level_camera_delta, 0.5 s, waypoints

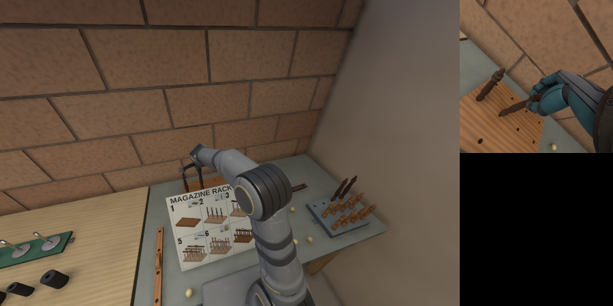R -149 523 539, -1 100 5, -28 -5 96, 11, tips 12 28 104, 20 51 105, 5 52 105. Base. Camera 719, 0 61 79, 100 0 0

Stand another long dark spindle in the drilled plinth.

R503503500500500500489t500506498i499499500m500496498
